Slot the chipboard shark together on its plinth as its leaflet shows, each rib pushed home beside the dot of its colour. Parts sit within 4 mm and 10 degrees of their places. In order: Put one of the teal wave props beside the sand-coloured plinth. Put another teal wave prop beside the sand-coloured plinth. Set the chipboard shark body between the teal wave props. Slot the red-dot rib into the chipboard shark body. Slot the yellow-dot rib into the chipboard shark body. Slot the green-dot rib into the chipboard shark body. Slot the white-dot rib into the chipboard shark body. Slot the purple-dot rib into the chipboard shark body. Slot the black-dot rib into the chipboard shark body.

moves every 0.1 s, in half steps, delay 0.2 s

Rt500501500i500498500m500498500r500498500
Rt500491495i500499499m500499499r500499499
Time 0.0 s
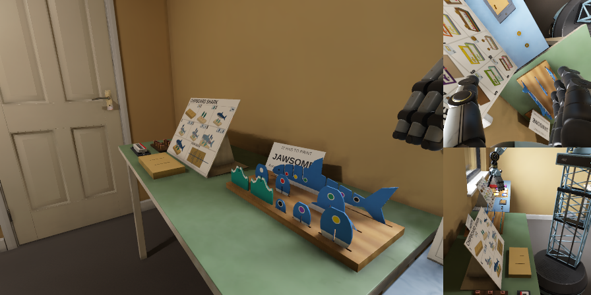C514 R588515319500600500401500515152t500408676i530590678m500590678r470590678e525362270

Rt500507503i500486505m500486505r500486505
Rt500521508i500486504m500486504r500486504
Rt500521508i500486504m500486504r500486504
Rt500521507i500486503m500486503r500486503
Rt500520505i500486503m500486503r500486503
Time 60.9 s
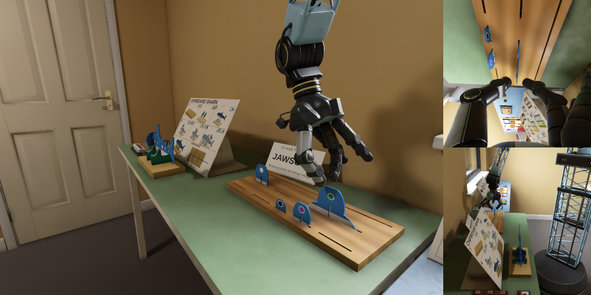C514 R556546363518594471585500553021t500476675i530624657m500521678r470625657e534388315

hold
hold
R500514500t500502500m500497500
R500526500500502500500t500504500m500496500
R500532500
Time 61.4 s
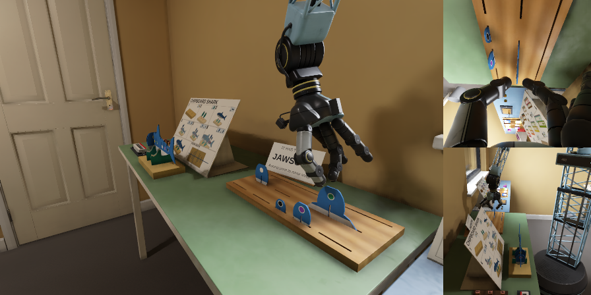C514 R555546363518594471585500553021t500476675i530624657m500521678r470625657e534388315

R503524501t500504500m500496500
R501514502t500504500m500496500
Rm500496500
Rt500504500m500496500
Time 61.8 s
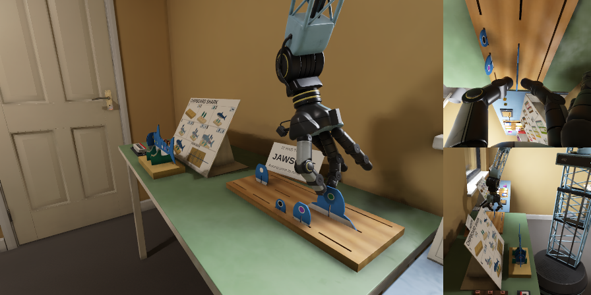C514 R556552363518594471586500552013t500480675i530624657m500517678r470625657e534392317

Rt500504500m500496500
Rm500496500
Rt500504500m500496500
Rm500496500
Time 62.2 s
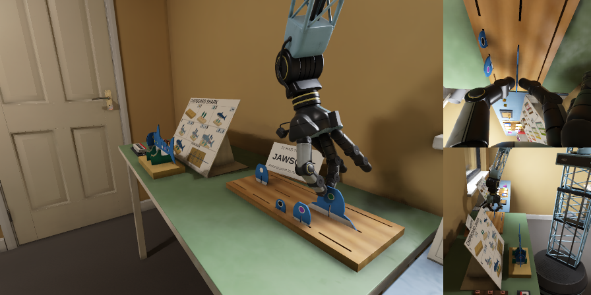C514 R556553363518594471585500552004t500484675i530624657m500512678r470625657e534393317

Rt500502499m500495498
R499496498504498494500t500509496i500495505m500483492r500497503
R497488499507494489500t500517491i500493506m500473484r500493506
R497472497t500519490i500493506m500470482r500492506
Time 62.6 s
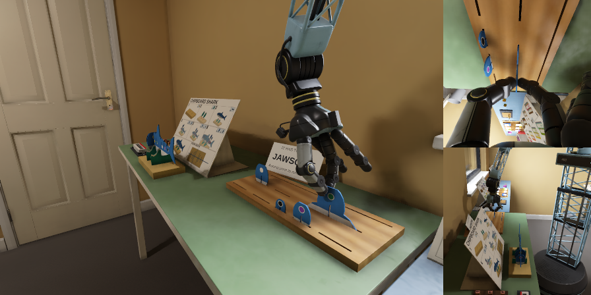C514 R556552363518594471585499552000t500487675i530624657m500509678r470625657e534393317

R496458501t500520490i500490508r500492506e497462486
R489440510501496497500t500519491i500494505r500492506e495450491
R475428519500490500500i500495503m500471483r500492505e491438499
R450428540500482500500i500497502r500492505e487438519
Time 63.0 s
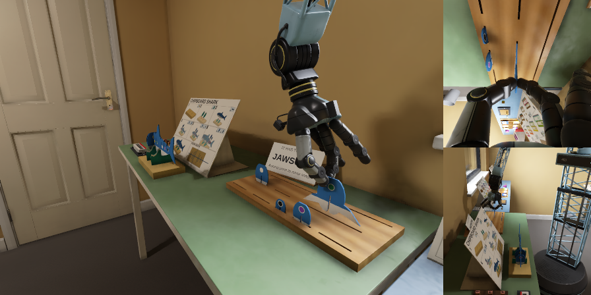C514 R555546363523594475584494554000t500488674i530613667m500508677r470615664e534387316

R427440559500476500500i500496502r500492505e485446537
R410458571498472501500i500495503r500492505e484464558
R405470575498470501500r500492505e484478565
R402476578498470501500i500495503r500493503e485486566
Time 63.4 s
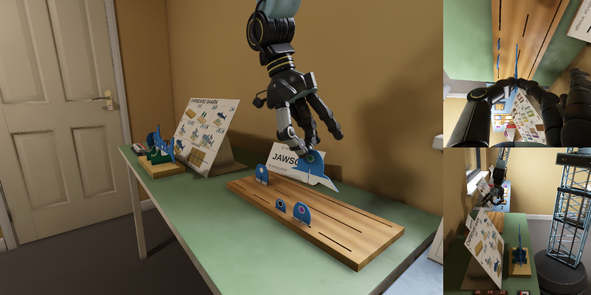C514 R543532373528594479575493566000t500488674i530607671m500508677r470605671e532374319

R403476575500468500500e483486567
R404476577500466500500r500497501e480486570
R404476577500466500500i500498501r500497501e476488572
R403476575500466500500e474492572
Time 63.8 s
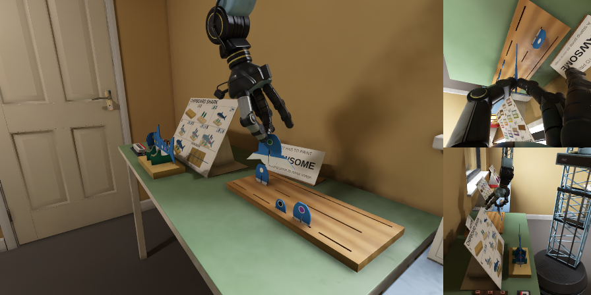C514 R523526389532594486557493582000t500488674i530602674m500508677r470597675e528370332

R403476575500464500500e470488574
R403476575500464500500e468490574
R404476577500464500500e466492573
R404476577500464500500e463492572
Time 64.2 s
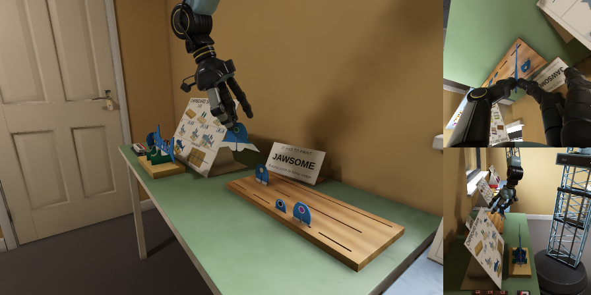C514 R502521405535593495534493594000t500488674i530600674m500508677r470595676e522367348

R405476575500462500500e460492569
R404476577501464502500e457492567
R404476577501464502500e455492566
R404476577502464499500e453494567
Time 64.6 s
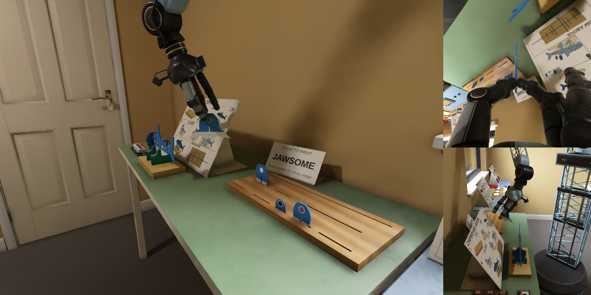C514 R481516421536593504508493599000t500488674i530600674m500508677r470595676e514366364

R405476575502464499500e452494563
R405476575500466500500e449494562
R406476576501468502500e448496558
R406476576501468502500e448496553
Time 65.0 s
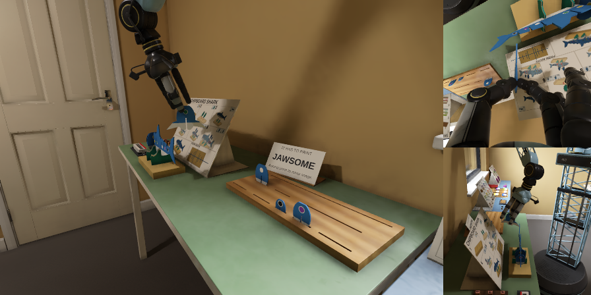C514 R461511438533593514481492598000t500488674i530600674m500508677r470595676e504364378

R405478575502468499500e447498554
R407486574502470499500e447508554
R414502569501474502500e452518550
R439530550501478502500e465534541
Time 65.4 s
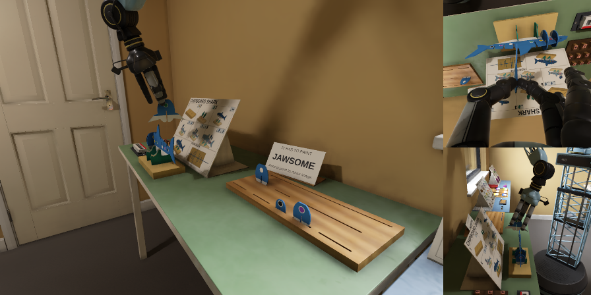C514 R440506454529593521459492591000t500488674i530600674m500508677r470595676e492363390

R465554529502482499500e478548535
R485556511e493546522
R495542504
R500524500
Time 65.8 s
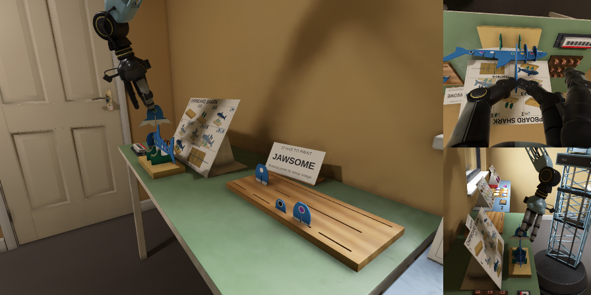C514 R428514463526593525446493584000t500488674i530600674m500508677r470595676e484370400

hold
hold
hold
R499502498
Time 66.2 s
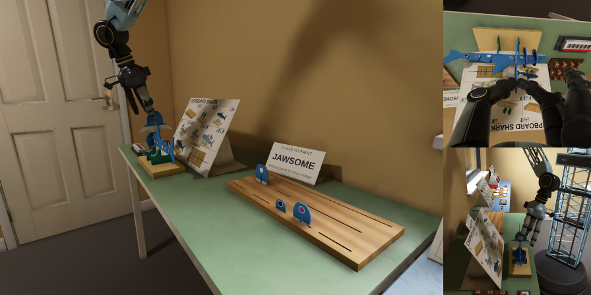C514 R428518464526593526446492584000t500488674i530600674m500508677r470595676e483375402

R499508498
R499514498
R499518498
R499524498
R500530500e500528506
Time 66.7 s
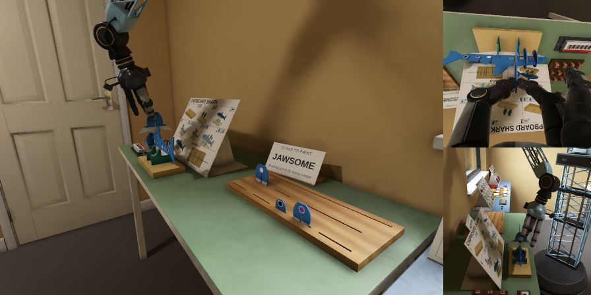C514 R428520463526593526446492584000t500488674i530600674m500508677r470595676e483376402

R500532500e502532506
R500530500
R500524500
R498522501
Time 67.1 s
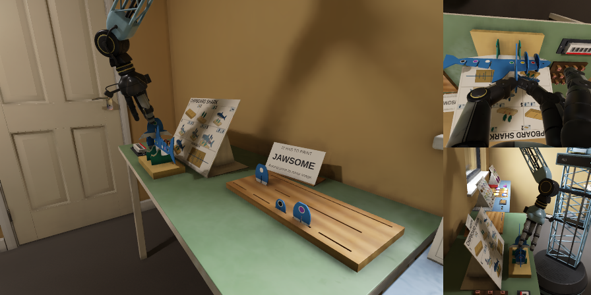C514 R428526463526593525446492584000t500488674i530600674m500508677r470595676e483381404

R500520500
R502520499
R502524499
R500528500e504526501
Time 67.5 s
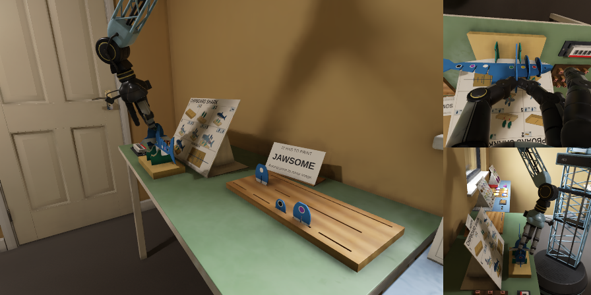C514 R428531463526593525446492584000t500488674i530600674m500508677r470595676e482385405

R498528501
R499524498
R499518498
R500514500
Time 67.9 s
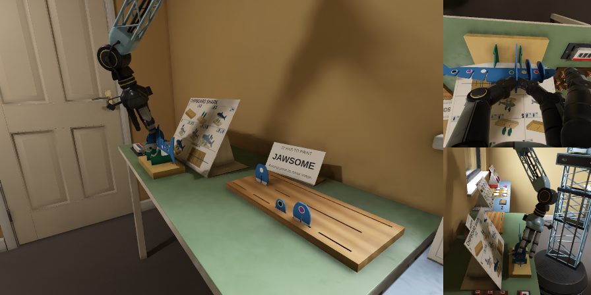C514 R428536463526593525446492584000t500488674i530600674m500508677r470595676e482390406

hold
R500502500
hold
hold
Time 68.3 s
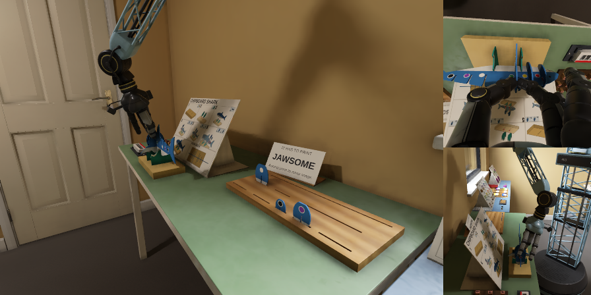C514 R428539463526593525446492584000t500488674i530600674m500508677r470595676e481392406

Rt500514494i500499500m500478489
R500502500t500505498m500492497
Rt500499500i500501500m500501500
Ri500501500
Rt500499500
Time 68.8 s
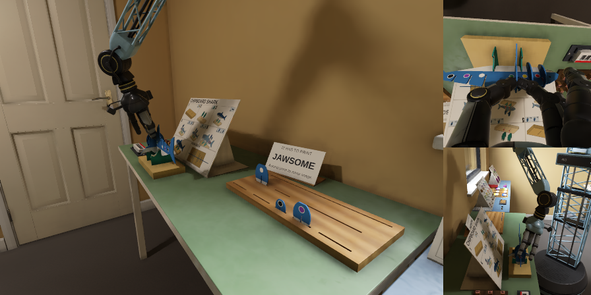C514 R428540463526593526446492584000t500488675i530599675m500508677r470595676e481392406

R500500500t500499500m500500499
R500498500t500497500m500502500
R500492500t500492500i500508495m500509500r500510495
R499476498t500490500i500513492m500511500r500520489
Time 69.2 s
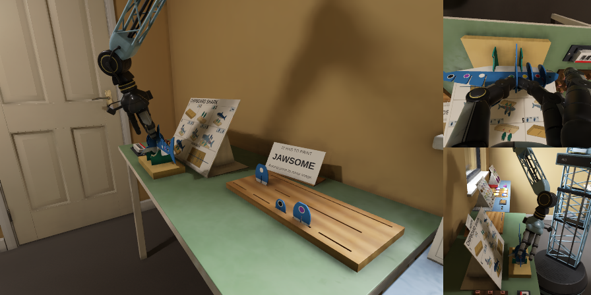C514 R428540463526593526446492584001t500486675i530601674m500511677r470595676e481392406

R502460493t500493501i500514491m500508501r500520489e509470490
R511452471500508500500t500497501i500512491r500518488e521464480
R521452444498518501500i500508494r500511491e534460469
R532468413496526501500i500508493r500507494e542472462
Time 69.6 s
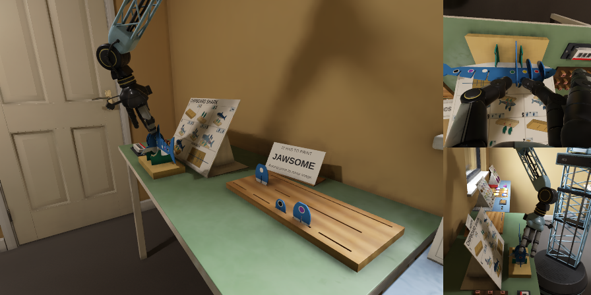C514 R428534462526593526446492584020t500477675i530614666m500520678r470614665e482388405

R537488390496534501500i500507494r500504496e546488461
R540504376496540501500r500503498e551504457
R544506375496542501500e550504455
R546508375496542501500e553510450
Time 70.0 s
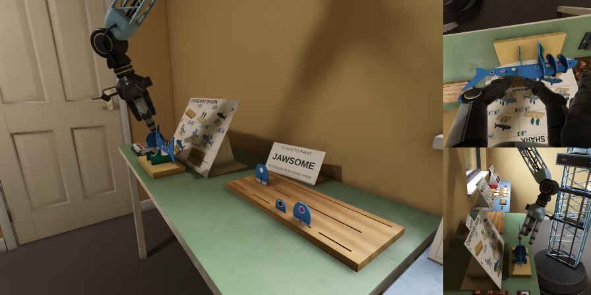C514 R435528443529594519465492593020t500477676i530623658m500521678r470623658e490383398

R552506379496544501500e557510443
R565508385494546502500e563510430
R580506399495548504500e567500416
R599508420497548503500e567494405
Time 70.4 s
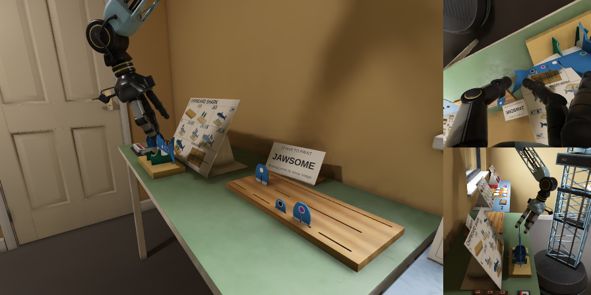C514 R446529417532595508496493600020t500477676i530624657m500521678r470625657e502385387

R615508442497548503500e565488398
R626508468497546503500e555484401
R631506489497546503500e543484414
R632506510499546503500e533490428
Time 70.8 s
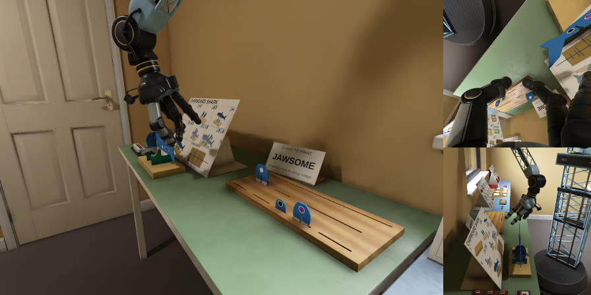C514 R468531401529595495531496595020t500477676i530624657m500521678r470625657e517384367

R632504523499544503500e527498438
R632504529499544503500e521504451
R631506532501542504500e517510458
R624516530503538501500e516528467
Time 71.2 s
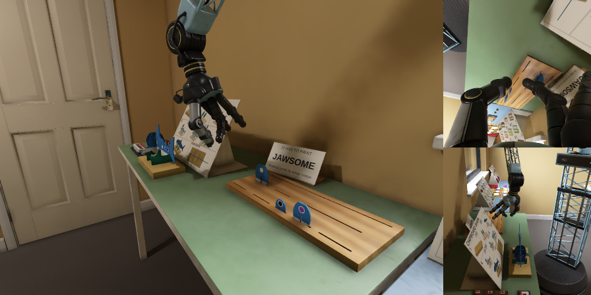C514 R496532403524596484560498580020t500477676i530624657m500521678r470625657e525382350

R617526526503536501500e514544478
R585548520501530502500e508554493
R551564512502522499500e503564508
R522562507501512497500
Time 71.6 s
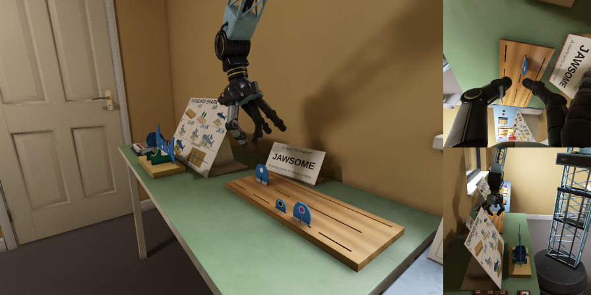C514 R521537409516597479581500559020t500477676i530624657m500521678r470625657e528387343

R507546502
R500526500
hold
R498500501
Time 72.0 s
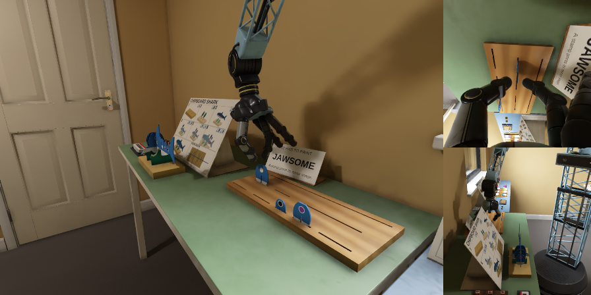C514 R526548410514597478585500552020t500477676i530624657m500521678r470625657e528399345

hold
hold
hold
R500514500t500503500m500496500
R500528500501502502500t500505500m500495500
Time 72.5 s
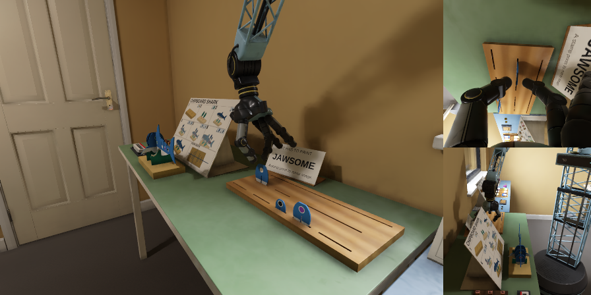C514 R526549411514597478585499553020t500477676i530624657m500521678r470625657e528399346

R500534500t500505500m500495500
R500526500t500505500m500495500
R500516500t500505500m500495500
Rt500505500m500494500
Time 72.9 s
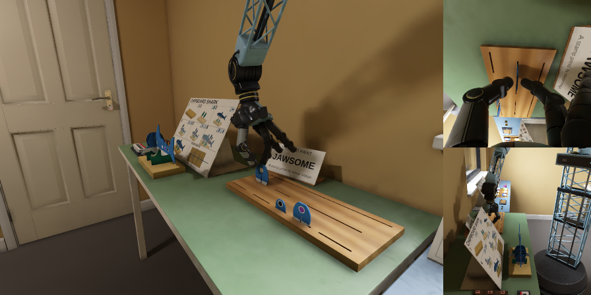C514 R526553411513597478585500552012t500481676i530624657m500517678r470625657e528403346

Rt500505500m500494500
Rt500505500m500494500
Rt500501500m500498499
Rt500508496i500498502m500487493r500498502
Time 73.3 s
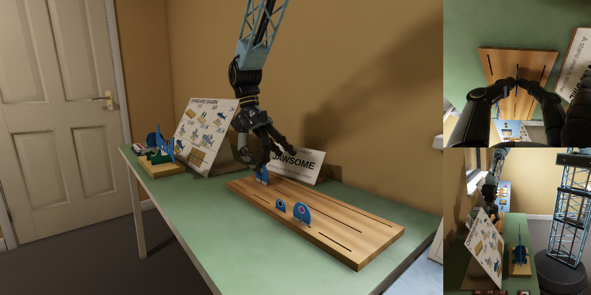C514 R526555411513597478585500552001t500486676i530624657m500511679r470625657e528405347

Rt500515492i500495505m500475486r500495505
Rt500521489i500492506m500468481r500492507
R499494498504498492500t500519490i500492507m500469482r500492507
R497488499506496487500t500519490i500492506r500492506
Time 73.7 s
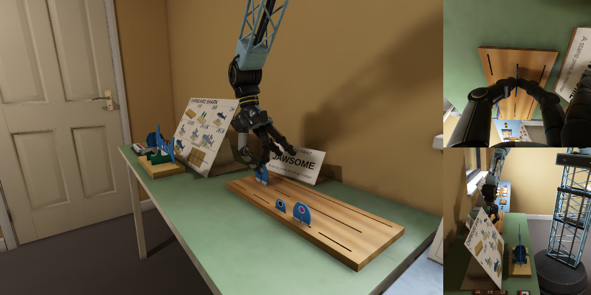C514 R526555411513597478585500552000t500488675i530623659m500509678r470623659e528404347

R496472499i500492506r500492506
R498456501i500492505r500493505
R500434500i500492505r500493504e506450479
R500416500500498500500i500493504r500497502e506436473
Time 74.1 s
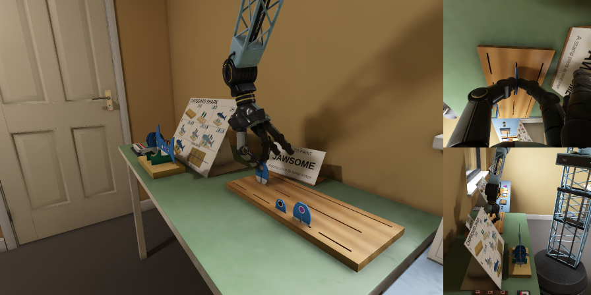C514 R526553411519596481584493554000t500489675i530612667m500509677r470613667e527400347

R500396500500488500500i500493504r500497502e502418470
R494384500500476500500i500494503r500495503e497404472
R470390500498466501500i500495503r500497502e490402478
R441404501498458501500e484412491
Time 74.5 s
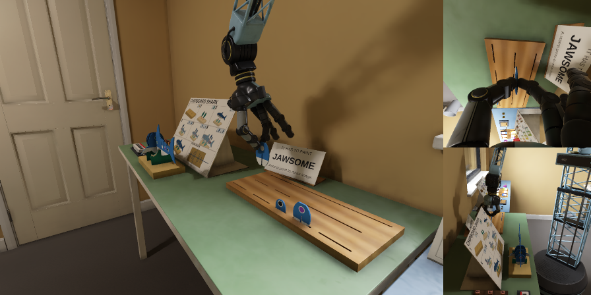C514 R526535411520596483582493557000t500489675i530603672m500509677r470607671e528387342

R407442500498452501500i500497501r500499500e482438508
R382476502500450500500i500499500r500500499e482466527
R373502505498448501500i500499500r500499500e482492546
R373510511498446501500i500497501r500496502e479502558
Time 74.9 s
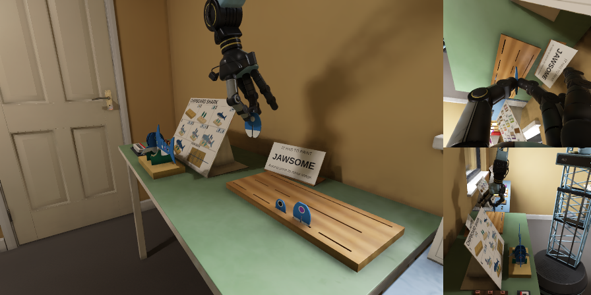C514 R511515411525596491558492581000t500489675i530597675m500509677r470603673e525367342

R375512523500446500500r500494503e474510568
R379512535500446500500e471514575
R383512548500446500500e466518581
R388512557501446502500r500497501e461520583
